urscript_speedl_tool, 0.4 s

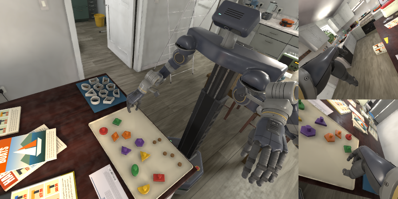R -11 759 730, -2 100 -1, -85 -2 -53, 18, tips 15 24 124, 15 70 125, 6 43 74, -10 40 66, -22 39 59. L 319 412 227, -22 91 -36, 47 42 78, 96, tips 15 12 123, 21 -106 124, 4 -106 125, -13 -107 122, -28 -104 102. Base. Camera 821, 8 67 74, 99 -12 0

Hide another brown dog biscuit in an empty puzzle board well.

speedl(in_tool([0.266, -0.009, 0.001, 0.02, 0.02, -1.23]), a=5) # right
rq_move(208) # right
set_thumb([0.000, 0.000, 0.000]) # right
set_index([0.000, 0.000, 0.000]) # right
set_middle([0.000, 0.000, 0.000]) # right
set_ring([0.000, 0.000, 0.000]) # right
set_little([0.000, 0.000, 0.000]) # right
speedl(in_tool([0.000, 0.000, 0.000, 0.00, 0.00, 0.00]), a=5) # left
rq_move(0) # left
set_thumb([0.000, 0.000, 0.000]) # left
set_index([0.000, 0.000, 0.000]) # left
set_middle([0.000, 0.000, 0.000]) # left
set_ring([0.000, 0.000, 0.000]) # left
set_little([0.000, 0.000, 0.000]) # left
set_base([0.000, 0.000, 0.000])
